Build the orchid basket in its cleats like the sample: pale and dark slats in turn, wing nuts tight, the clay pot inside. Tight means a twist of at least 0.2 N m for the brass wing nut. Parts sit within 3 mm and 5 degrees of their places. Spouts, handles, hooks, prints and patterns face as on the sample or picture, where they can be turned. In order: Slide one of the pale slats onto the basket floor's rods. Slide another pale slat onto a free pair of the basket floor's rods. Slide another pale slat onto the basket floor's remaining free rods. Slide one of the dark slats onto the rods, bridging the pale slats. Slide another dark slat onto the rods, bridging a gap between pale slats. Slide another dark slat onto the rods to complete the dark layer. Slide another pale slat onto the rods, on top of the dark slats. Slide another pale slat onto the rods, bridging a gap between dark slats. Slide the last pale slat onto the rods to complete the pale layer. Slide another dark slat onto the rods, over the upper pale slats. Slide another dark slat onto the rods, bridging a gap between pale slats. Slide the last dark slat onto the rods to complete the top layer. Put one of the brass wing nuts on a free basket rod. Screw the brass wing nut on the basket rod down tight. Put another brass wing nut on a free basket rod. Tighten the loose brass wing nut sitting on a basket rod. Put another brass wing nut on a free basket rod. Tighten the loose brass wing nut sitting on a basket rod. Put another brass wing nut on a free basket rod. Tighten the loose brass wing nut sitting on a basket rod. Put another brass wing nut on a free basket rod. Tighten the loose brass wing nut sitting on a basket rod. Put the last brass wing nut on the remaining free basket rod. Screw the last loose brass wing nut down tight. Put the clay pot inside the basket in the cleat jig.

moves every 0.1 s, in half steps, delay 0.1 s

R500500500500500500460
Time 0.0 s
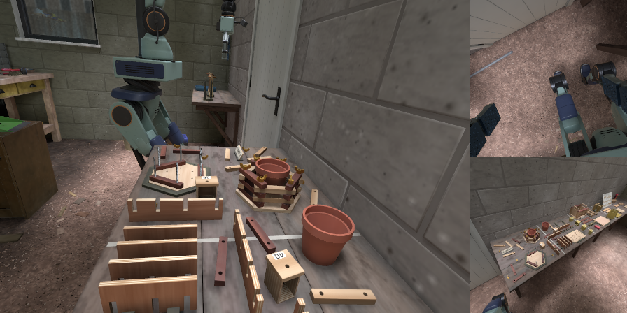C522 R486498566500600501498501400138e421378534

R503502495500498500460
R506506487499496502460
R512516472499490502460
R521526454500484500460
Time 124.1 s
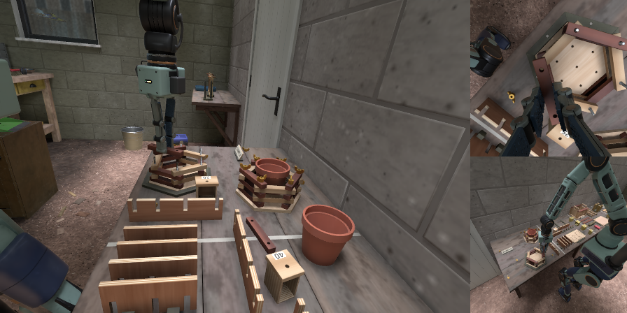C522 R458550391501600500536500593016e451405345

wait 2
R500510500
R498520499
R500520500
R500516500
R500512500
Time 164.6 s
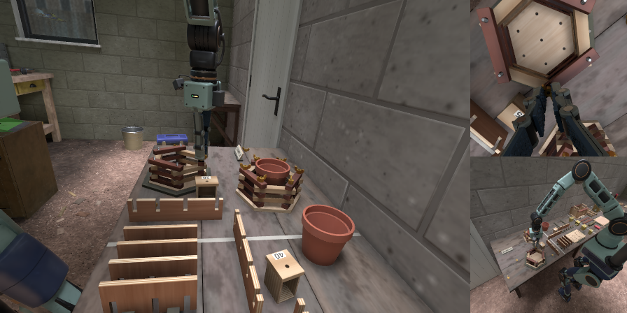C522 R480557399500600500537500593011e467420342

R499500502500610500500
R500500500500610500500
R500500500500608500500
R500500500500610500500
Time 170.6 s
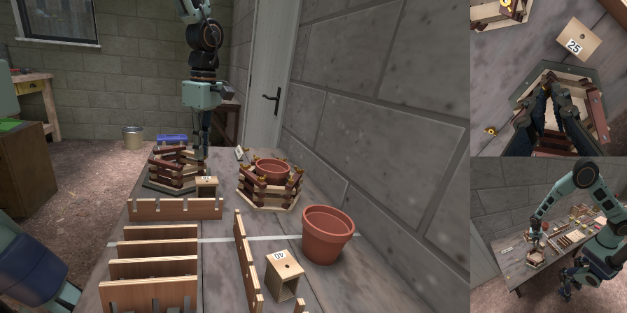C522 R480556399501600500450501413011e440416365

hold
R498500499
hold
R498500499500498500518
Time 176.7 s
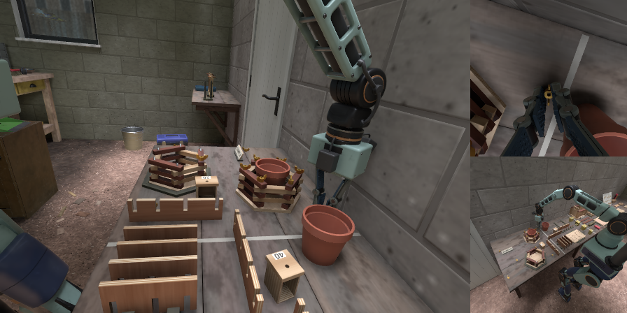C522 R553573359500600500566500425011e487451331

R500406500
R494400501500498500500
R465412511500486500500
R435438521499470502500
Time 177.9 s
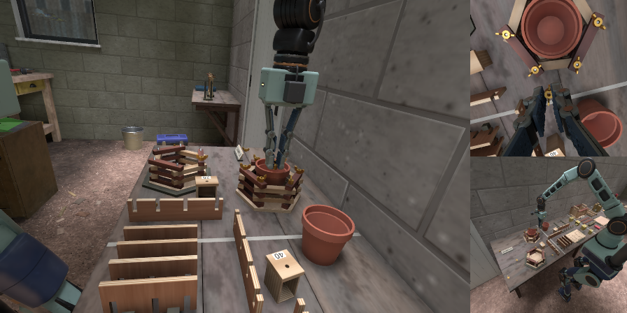C522 R523545369500600500597500523011e473416325

R434500523500410500500
R434500523499410502500
R435500521501408503500
R438500520501408503500
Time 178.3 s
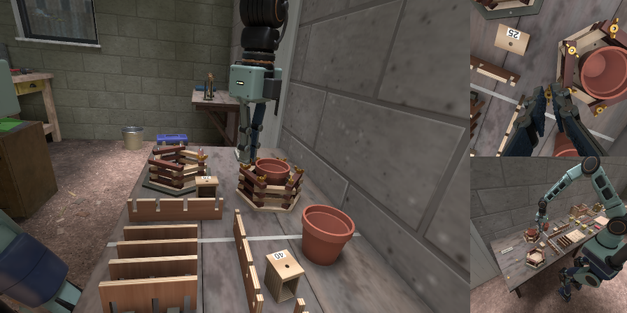C522 R508545373501600500560500580011e471413323

R440500521500410500500
R437500522500408500500
R437500522500408500500
R441500520499410502500
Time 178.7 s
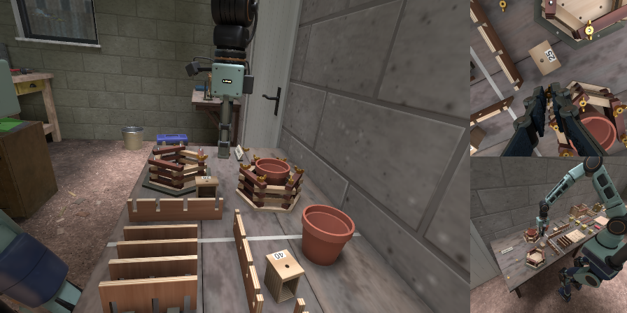C522 R492545379500600500486500599011e470411322

R438502520501412503500
R435502521502408501500
R437502522502408501500
R440502521500410500500
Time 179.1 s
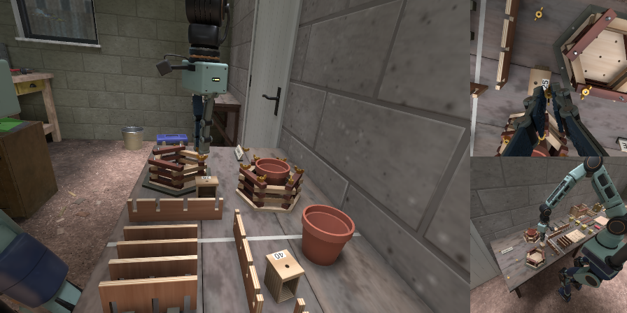C522 R481546382500600500433500574011e471412322

R445504520500420500500
R453504515500432500500
R470504510500454500500
R483506504501474503500
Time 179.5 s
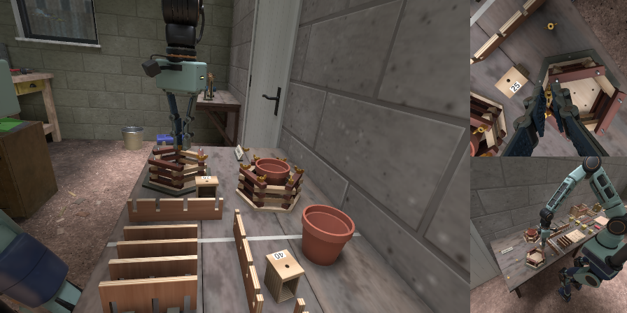C522 R469546387500600500403500523011e471414324

R492504502501488503500
R496502502500494500500
hold
R500500500500498500500
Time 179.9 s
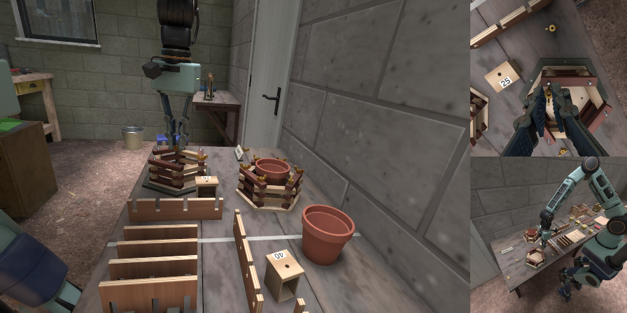C522 R466547387499600500400499510011e472415324

hold
R500500500
hold
hold
hold
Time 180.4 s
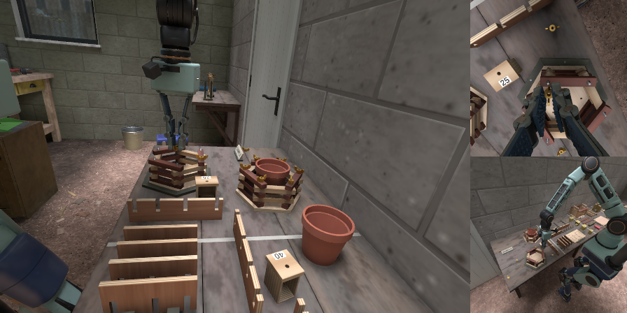C522 R466547387499600500400499509011e472415324

R500510500
R500520500
R500526500
R501528498
R501526498
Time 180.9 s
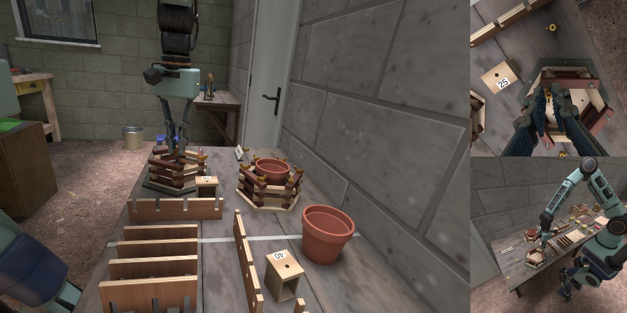C522 R466551387499600500400499509011e473417326

R500520500
R500514500
R500510500
R500508500
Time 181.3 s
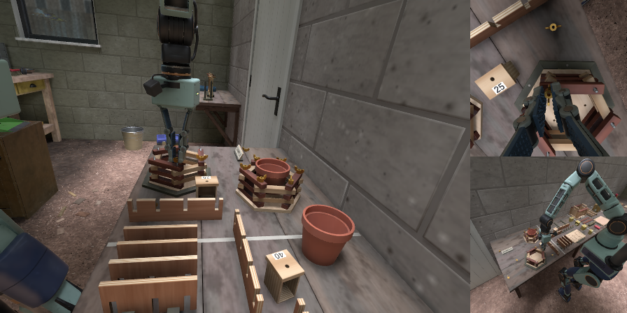C522 R466555387499600500400500509011e475420328

R500506500
hold
hold
hold
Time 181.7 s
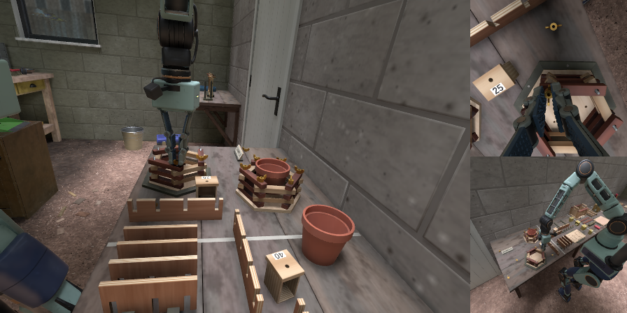C522 R466557387500600500400500509011e475421329

R500504500
R500506500500504500500
R500506500500524500500
R500504500500548500500
R500504500500574500500
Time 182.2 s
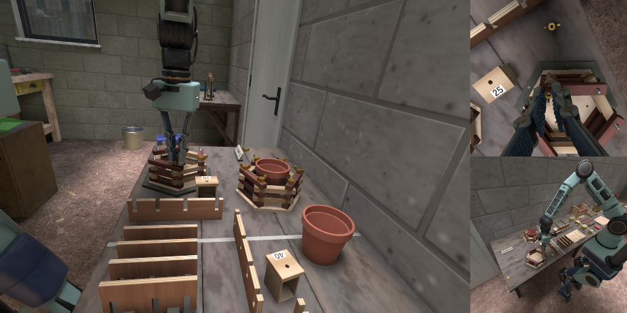C522 R466557387500600500401500516011e474421330

R499504502500594500500
R499504502500604500500
R499504502500608500500
R499504502498608499500
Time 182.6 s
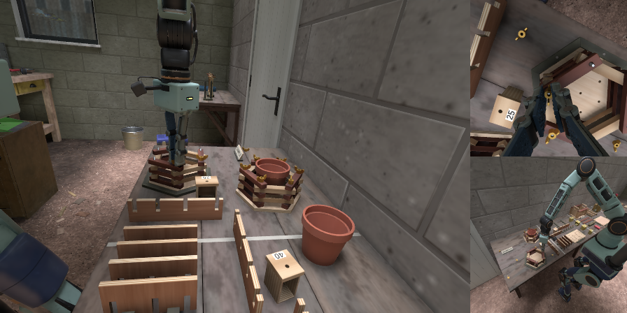C522 R466557387500600500430500572011e470417334

R499504502500606500500
R500504500500606500500
R500504500500608500500
R500504500500606500500
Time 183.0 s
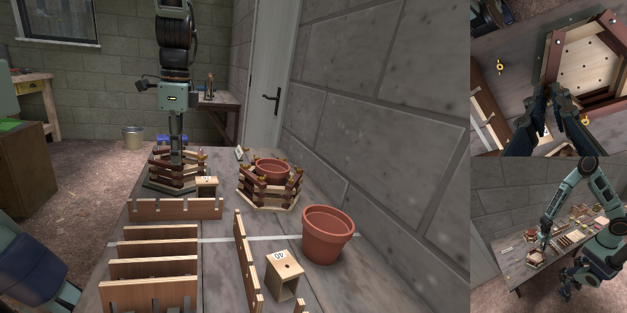C522 R466557388500600500502500600011e463413340

R502504501499606502500
R502504501499606502500
R500504500500608500500
R500504500498608499500
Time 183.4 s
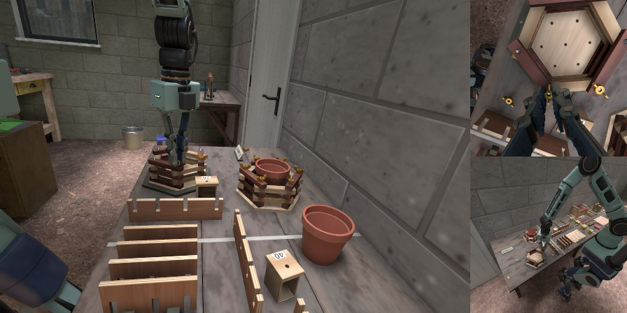C522 R466557388500600501572500569011e457410345

R502504501498606499500
R502504501500606500500
R500504500500606500500
R500502500500608500500
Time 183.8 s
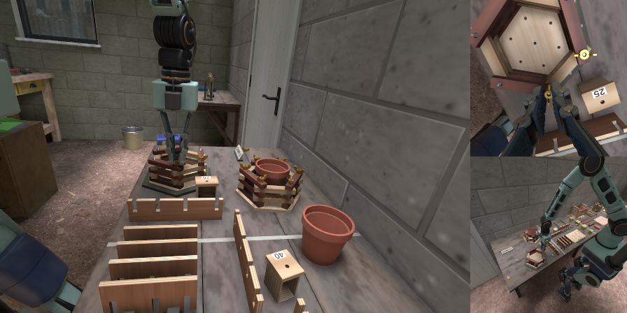C522 R467557388500600501600500497011e450409351

R500502500500608500500
R501502498500606500500
R501502498500606500500
R501502498500606500500
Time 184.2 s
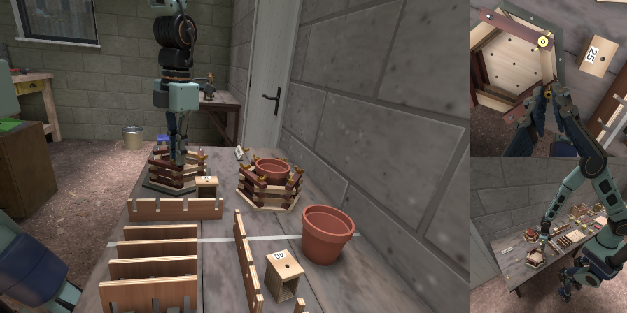C522 R467557388501600500568500427011e443408356

R500502500500604500500
R500502500500606500500
R500502500500606500500
R500502500500604500500
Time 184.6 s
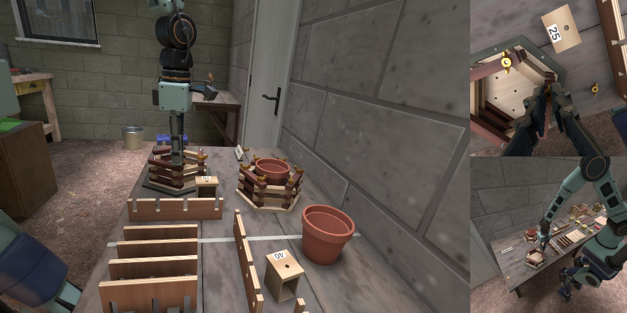C522 R467557388501600500496500400011e437409360

R500502500500606500500
R500502500500606500500
R500502500500606500500
R500502500500604500500
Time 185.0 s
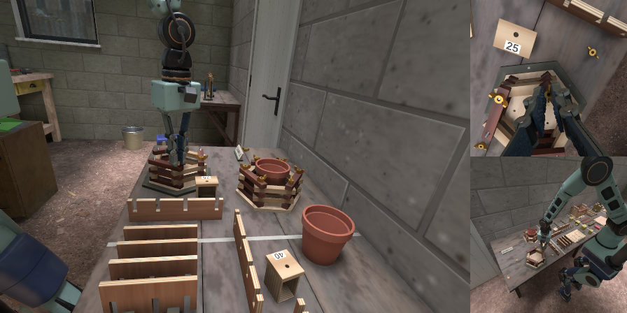C522 R467557388501600500426501433011e430410365

R500502500500600500500
R500502500500576500500
R500502500500542500527e480508513
R500502500500498500500
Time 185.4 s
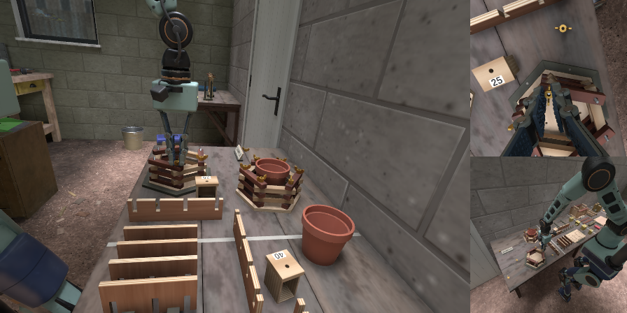C522 R467557388501600501400501495011e424412369

R500500500500458500500
R503498499500424500500
R502498501500402500500
R500500500500394500500
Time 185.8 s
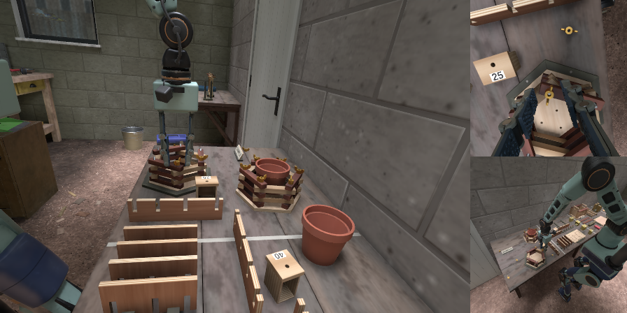C522 R467557388501600501404501471038e426411368

R500500500500392500500
R500500500500392500500
R501500503500394500500
R499500502500394500500
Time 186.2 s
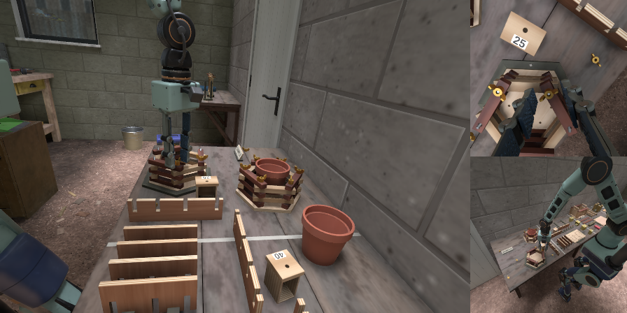C522 R467557388501600500463501407038e434409362

R502498501500392500500
R500498500500394500500
R499500502500396500500
R499500502499394502500
